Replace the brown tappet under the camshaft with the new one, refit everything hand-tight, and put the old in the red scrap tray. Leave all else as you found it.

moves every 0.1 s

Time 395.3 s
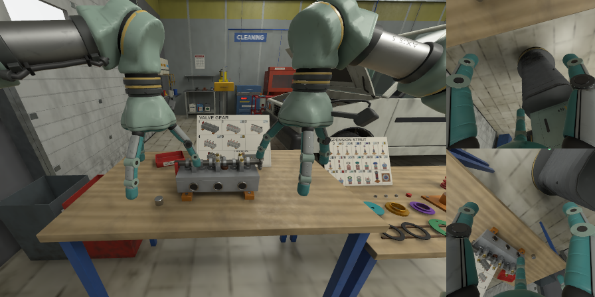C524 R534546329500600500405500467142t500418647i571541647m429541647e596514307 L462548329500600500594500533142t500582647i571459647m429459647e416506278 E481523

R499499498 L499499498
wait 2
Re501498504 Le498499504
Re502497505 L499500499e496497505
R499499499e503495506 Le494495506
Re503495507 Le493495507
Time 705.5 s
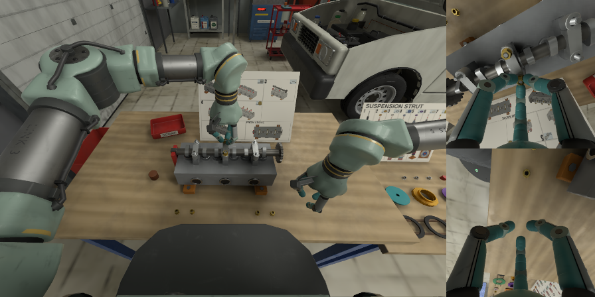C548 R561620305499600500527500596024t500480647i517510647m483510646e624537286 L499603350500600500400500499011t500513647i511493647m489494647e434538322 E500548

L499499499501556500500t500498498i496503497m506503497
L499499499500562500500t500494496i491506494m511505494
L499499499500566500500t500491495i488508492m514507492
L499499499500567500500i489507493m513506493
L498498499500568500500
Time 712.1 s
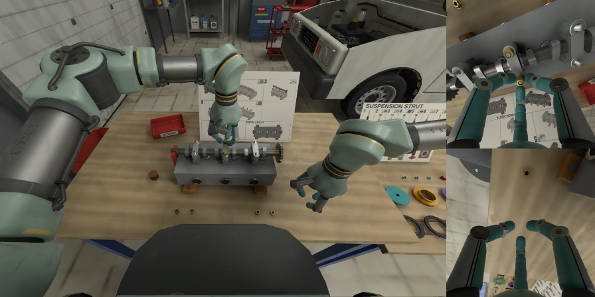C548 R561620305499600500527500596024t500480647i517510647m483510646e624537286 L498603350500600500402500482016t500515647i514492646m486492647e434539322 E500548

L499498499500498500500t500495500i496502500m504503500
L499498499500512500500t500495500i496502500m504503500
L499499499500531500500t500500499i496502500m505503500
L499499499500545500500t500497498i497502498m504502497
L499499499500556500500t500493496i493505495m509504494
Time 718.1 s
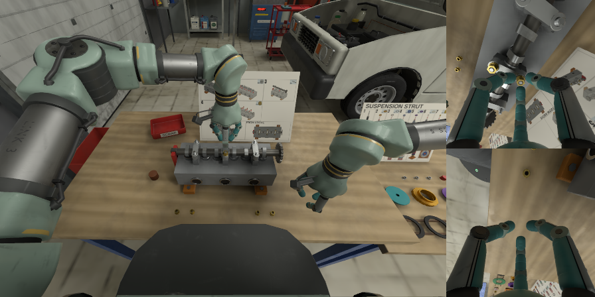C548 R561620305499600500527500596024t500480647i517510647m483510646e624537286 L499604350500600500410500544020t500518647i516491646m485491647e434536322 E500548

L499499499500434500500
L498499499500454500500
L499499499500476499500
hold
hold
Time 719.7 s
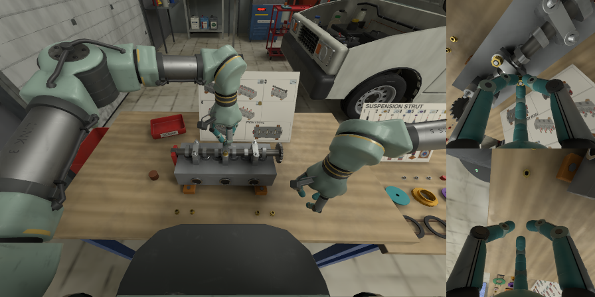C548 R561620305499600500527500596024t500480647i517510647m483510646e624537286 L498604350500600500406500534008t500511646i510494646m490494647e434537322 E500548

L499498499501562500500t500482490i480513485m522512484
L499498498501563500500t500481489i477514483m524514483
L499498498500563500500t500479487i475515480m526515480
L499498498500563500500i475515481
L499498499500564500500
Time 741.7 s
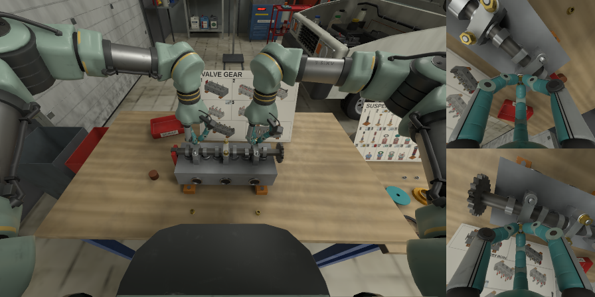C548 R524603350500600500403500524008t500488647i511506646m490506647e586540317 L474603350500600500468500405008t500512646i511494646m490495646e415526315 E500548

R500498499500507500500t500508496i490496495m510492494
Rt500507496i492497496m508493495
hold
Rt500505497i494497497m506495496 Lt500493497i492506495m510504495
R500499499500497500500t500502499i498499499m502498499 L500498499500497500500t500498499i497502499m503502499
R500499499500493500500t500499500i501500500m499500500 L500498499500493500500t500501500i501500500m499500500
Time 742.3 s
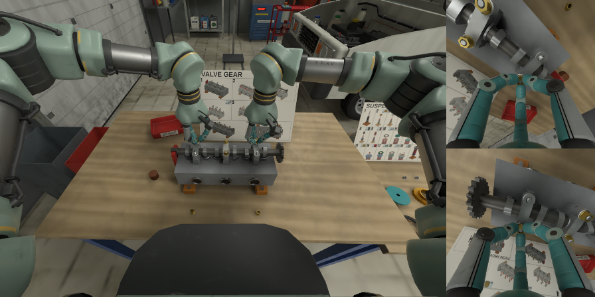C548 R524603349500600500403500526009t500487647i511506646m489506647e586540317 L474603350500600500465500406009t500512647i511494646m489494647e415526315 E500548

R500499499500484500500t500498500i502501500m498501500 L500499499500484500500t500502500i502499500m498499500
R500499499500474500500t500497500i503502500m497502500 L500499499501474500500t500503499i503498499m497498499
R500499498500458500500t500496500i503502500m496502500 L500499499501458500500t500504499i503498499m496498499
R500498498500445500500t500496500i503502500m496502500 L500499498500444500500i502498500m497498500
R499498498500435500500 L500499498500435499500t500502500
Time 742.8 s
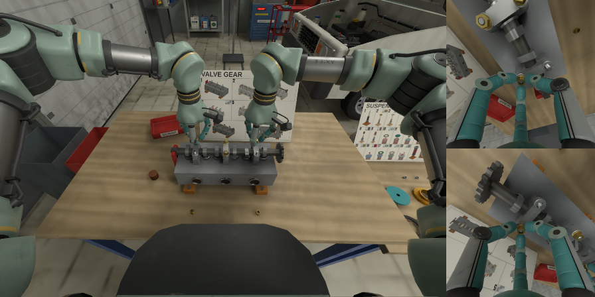C548 R524603349500600500402500480018t500483647i515509646m485508647e586538316 L474602350500600500511500401018t500517646i515492646m485492646e415527315 E500548

R499498498500432500500 L500499498500432499500i501499501
R499499499500431500500 L500499499500431500500m499499500
R500499499500431500500 L499499499500431500500
R500499499500431500500 L500499499500431500500
R500498499500431500500 L500499499500431500500
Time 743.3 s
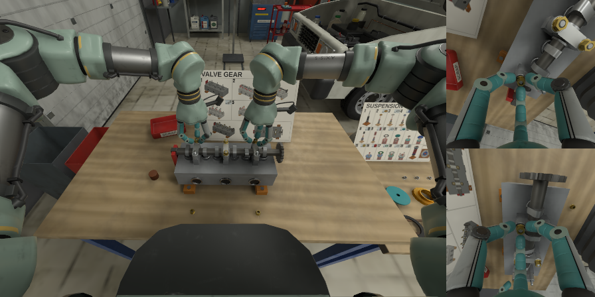C548 R524603349500600500466500406021t500481647i516509646m484509647e585534316 L474603350500600500591500458020t500518646i516491647m484491646e414529315 E500548

R500498499500431500500 L500499498500431500500
R500499498500430500500 L500498499500431500500
R500499499500430500500 L499499498500431500500
R500499498500431500500 L499499498500430500500
R500498499500431501500 L500499499501430500500
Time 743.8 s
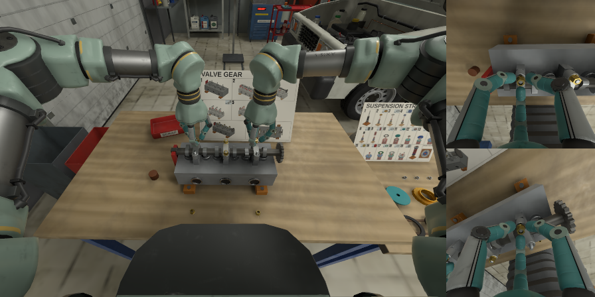C548 R524603350500600500564500423021t500481647i516509646m484509647e584530315 L474603350500600500582500557020t500518646i516491647m484491646e413532316 E500548

R500499498500431500500 L500499499500431500500
R500498499500431500500 L500499499500431500500
R500499499500431500500 L500498499500431500500
R500499499500431500500 L500498498500431500500
R500499498500431500500 L500499498500431500500
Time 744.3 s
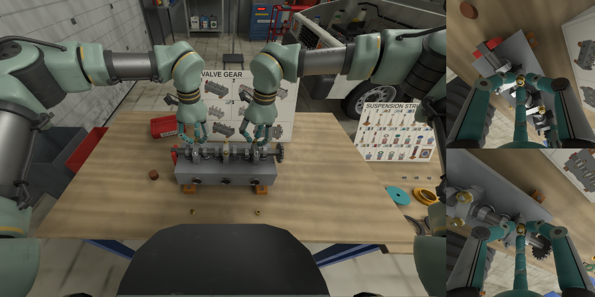C548 R524603349500600500599500516021t500481647i516509646m484509647e583528315 L474602350500600500492500600020t500518646i516491647m484491646e412535316 E500548

R500498499500430500500 L500499498500431500500
R500498499500430500500 L500499499501430500500
R500498499500431500500 L500499499500430500500
R500499499500431501500 L500499499500431500500
R500499498500431500500 L500498499500431500500
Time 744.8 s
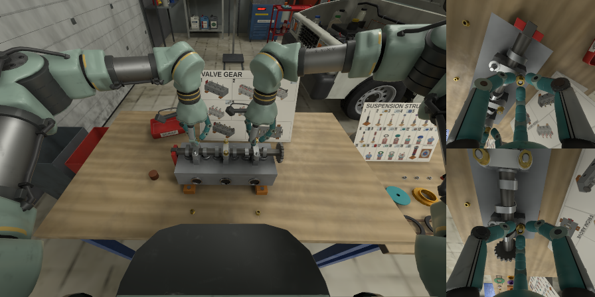C548 R524602350500600500536500593021t500481647i516509646m484509647e583526314 L474602350500600500410500544020t500518646i516491647m484491646e412540317 E500548

R500499498500434500500 L500499498500435500500
R500499498500454500500 L500499499500454500500
R500499499500476500500 L500499499500476500500
hold
hold
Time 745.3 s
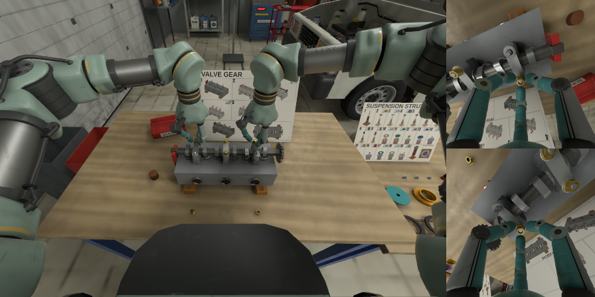C548 R524603349500600500475500597021t500481647i516509646m484509647e583525314 L474602350500600500401500484020t500518646i516491647m484491646e412543318 E500548

hold
R500498498500495500500t500504500i497498500m504498500 L500499498500495500500t500497500i496502500m503502500
R500498498500492500500t500505500i496498500m505497500 L500499498500492500500t500496500i496503500m504502500
R500498498500499500500t500505500i496498500 L500499498500499500500i495503500
R500498499500514500500t500505500i496498500m505497500 L500499499501513500500t500496500i495503499m504502500
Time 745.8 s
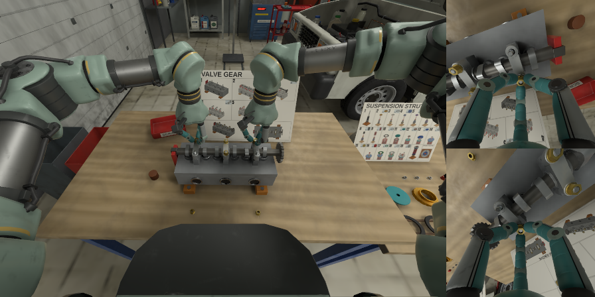C548 R524602349500600500472500596012t500486647i513507646m488507647e583525314 L474603350500600500402500480012t500514646i512493647m487493646e412543318 E500548

R500499499500532500500t500505500i496498500m505497500 L500498499501531500500t500496500i495503499m504502500
R500499499500545500500t500501500i496497500m501500499 L499498499500545500500t500501500i499500499m504502500
R500499499500556500500t500504498i496498498m505497497 L499499499500556500500t500498499i496502498m503501499
R500500499500562500500t500507496i492496495m510494494 L500499499500563500500t500494497i492506495m507504495
R500500499500566500500t500511494i487494492m514491492 L500499499500566500500t500491496i488509493m511506493
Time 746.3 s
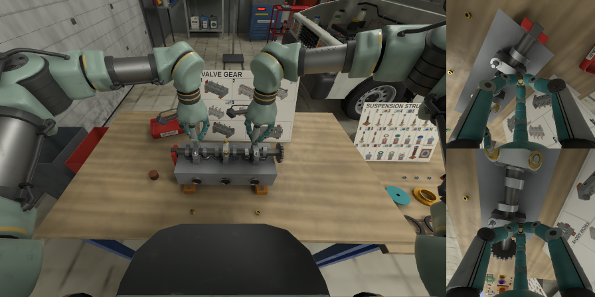C548 R524602349500600500544500590009t500488647i511506647m490506647e583526314 L474603350500600500414500551010t500513646i511493647m489494646e411540317 E500548

R499499499500567500500 L500499499500567500500t500490495i487510492m512506492
R499499499500567500500e498503502 L500499499500567500500m512506493
R500498499500567500500m512492492 L500498499500567500500
R500498499500567500500 L500498499501567500500
R500499499500567500500 L500498499501567500500
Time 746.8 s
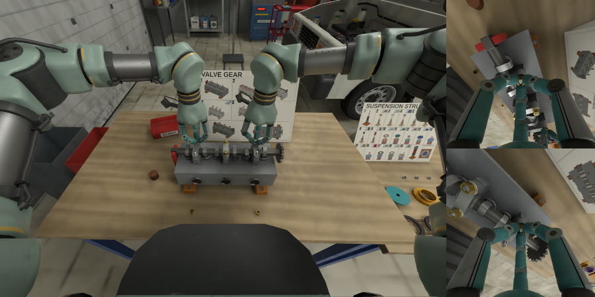C548 R524603349500600500599500511008t500488647i511506646m490506647e584528315 L474603350500600500497500600008t500512646i510494647m490494646e412535317 E500548

R500499499500567500500 L500498499501567500500
R500499499500567499500 L500498499500567500500
R500498499500567499500 L500498499500567500500
R500498499500567500500 L500498499500567500500
R500499499501568500500 L500498499500568500500
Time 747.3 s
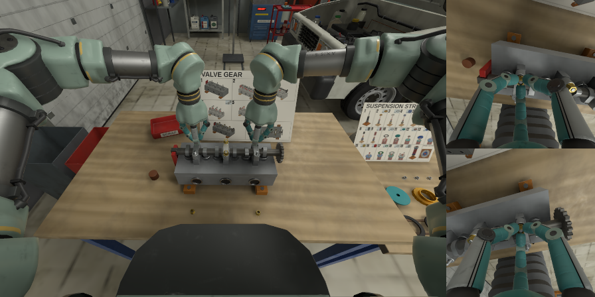C548 R524603349500600500563500422008t500488646i511506646m490506647e584530315 L474603350500600500583500556008t500512646i510494647m490494646e413532316 E500548

R500499499501568500500 L500499499500568500500
R500499498500567500500 L500498499501567500500
R500498499500567500500 L500498499501567500500
R500498499500567500500 L500498499501567500500
R500499499500567500500m512491493 L500499499500567500500
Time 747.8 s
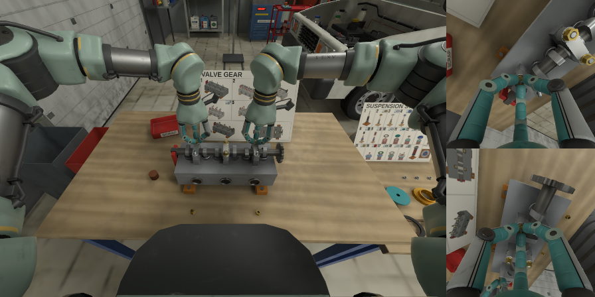C548 R524603350500600500467500406008t500488646i511506646m490506647e585533315 L474603350500600501591500459008t500512646i510494647m489494646e414529315 E500548

R500499498500567500500 L500499499500567500500
R500499498500567500500 L500498499500567501500
R500499499500567500500 L500498499500567501500
R500499499500568500500 L500498499500567500500
R500498499500568500500 L500499499500568500500t500491496i488509492m512505494
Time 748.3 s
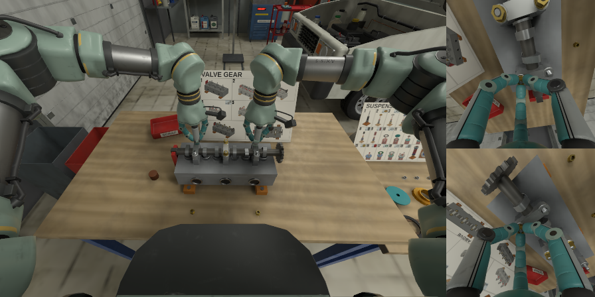C548 R524603349500600500403500478008t500488646i511506646m490506647e586537316 L474603350500600500514500401008t500513646i510494647m489494646e415527315 E500548

R500499499500564500500 L500499498500564500500
R500499499500545500500 L500498498500545500500
L500498498500523500500
Rt500508496i490494494m510493494 Lt500493497i490508494m509504495
Rt500507497i492495495m508494495 Lt500494497i492507495m508503496
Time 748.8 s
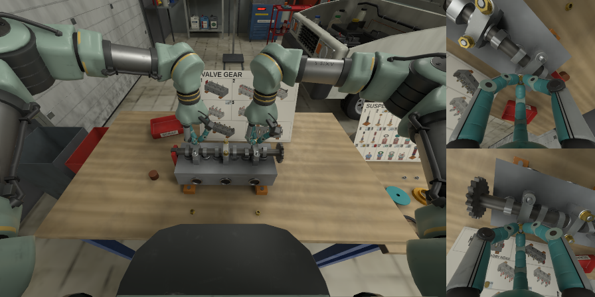C548 R524603349500600500404500527008t500488647i511506646m490506647e586540316 L474603350500600500465500406009t500513646i510494647m490494646e415526315 E500548

hold
Ri491496495
Lm507504496
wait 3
R500498498500497500500t500504498i496498498m504497498 L500498498500497500500t500497498i495503497m504502498
R500498498500493500500t500499500i499500500m501500500 L500498498500493500500t500501500i499500500m501500500
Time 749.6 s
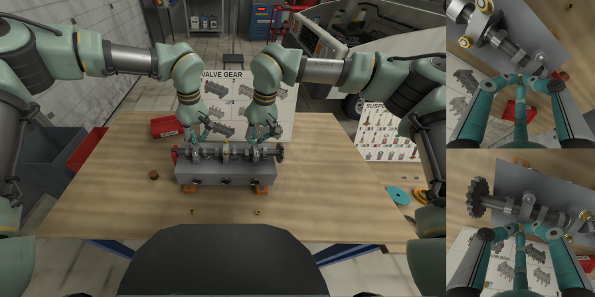C548 R524603349500600500403500526009t500488647i511506646m489506647e586540316 L474603350500600500466500406009t500513646i511494647m489494646e415526315 E500548

R500499498500485500500t500498500i501501500m499501500 L500498498500485500500t500502500i501499500m499499500
R500499499500475500500t500497500i502501500m498501500 L500499498500475500500t500503500i503499500m498499500
R500499499500458500500t500496500i504502500m497502500 L500499498500458500500t500504500i503498499m497499499
R499498499500444500500t500496500i504502500m495503500 L500499498500444500500t500503500i503498500m497499500
R499498499500435500500 L500499499500435500500
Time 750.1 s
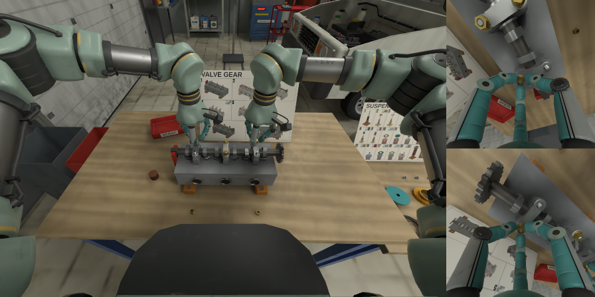C548 R524603350500600500402500480017t500483647i515509647m486508647e586538316 L474603350500600500511500401017t500517646i514492647m486492646e415527315 E500548

R499499498500432500500m498501500 L499499499500432500500i502499500
R500499499500431500500 L499499499500431500500m499499500
R500498498500431500500 L499499498500431500500
R500498499500431500500 L500499498500431500500t500501500
R500499498500431500500 L500498499501431500500m499500500
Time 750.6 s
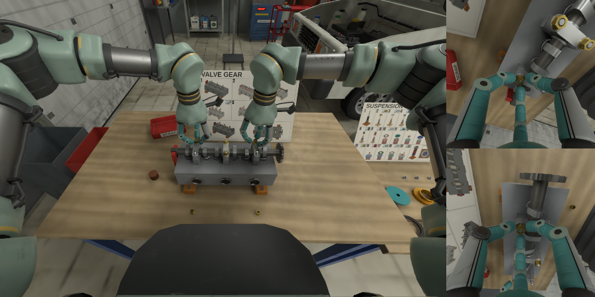C548 R524603349500600500466500406021t500482647i516510647m484509647e585534316 L474603350500600500591500458020t500518646i516491647m485491646e414529315 E500548

R500499499500431500500 L500498499500430500500
R500499498500431500500 L500499499500430500500
R500498499500430501500 L500499499500431499500
R500498499500430500500 L500499498500431500500
R500498499500431500500 L500498498500431500500
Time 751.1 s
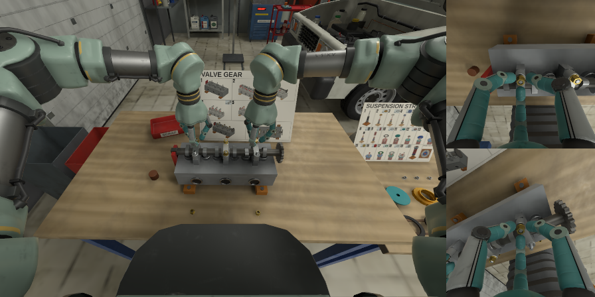C548 R524603349500600500564500423021t500482647i516510647m484509647e584531315 L474603350500600500582500557021t500519646i516491647m484491646e413532316 E500548

R500499498500431500500 L500499498500431500500
R500499498500431500500 L500499499500431500500
R500499499500431501500 L500499499500431500500
R500499499500431500500 L500499499500431500500
R500499499500431500500 L500499499500430500500
